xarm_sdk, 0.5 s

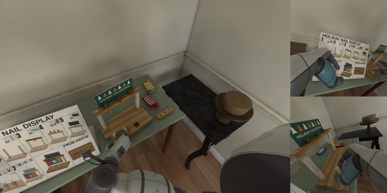R 451 11 877, 74 18 -65, 22 -98 -2, 18, tips 21 31 153, 22 86 154, 8 54 93. L 344 428 962, 10 -76 -65, -99 -13 0, 15, tips 22 -33 153, 23 -84 155, 9 -54 93. Base. Camera 141 -29 1510, 60 -25 -76, -38 -92 0
right.set_servo_cartesian([450.6, 10.7, 877.2, -177.8, -49.6, 11.0])
right.set_gripper_position(131)
right.move_thumb(21.5, 31.1, 152.9)
right.move_index(22.5, 85.8, 154.3)
right.move_middle(8.2, 53.9, 92.5)
left.set_servo_cartesian([343.5, 427.6, 962.2, -179.7, -49.8, -82.5])
left.set_gripper_position(109)
left.move_thumb(21.6, -33.2, 152.9)
left.move_index(23.3, -83.6, 154.8)
left.move_middle(8.8, -54.1, 92.5)
base.move(0.0, 0.0, 0.0)

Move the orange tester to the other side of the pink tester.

right.set_servo_cartesian([452.8, 10.9, 872.2, -177.9, -49.4, 11.2])
right.set_gripper_position(104)
right.move_thumb(21.5, 34.6, 152.9)
right.move_index(22.5, 83.3, 154.3)
right.move_middle(8.0, 54.0, 92.7)
left.set_servo_cartesian([343.7, 427.6, 962.7, -179.6, -49.8, -82.6])
left.set_gripper_position(108)
left.move_thumb(20.8, -33.1, 152.9)
left.move_index(22.8, -82.8, 154.1)
left.move_middle(8.0, -54.2, 92.9)
base.move(-0.1, 0.0, 0.0)
